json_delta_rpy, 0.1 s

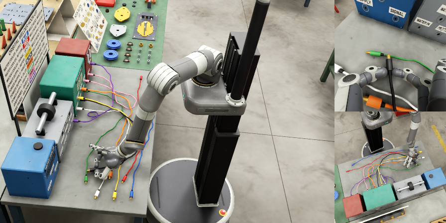R 580 252 23, 66 -4 -75, 9 -99 14, 10, tips 0 -19 158, 30 122 159, 0 15 160, -30 126 156. Base. Camera 465 1417 1490, -13 -73 -67, -99 8 9

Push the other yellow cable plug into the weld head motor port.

{"arm": {"position": {"x": 0.5, "y": 7.8, "z": 13.2}, "rotation": {"roll": 0.0, "pitch": 0.0, "yaw": 3.0}, "grip": 0.00}}
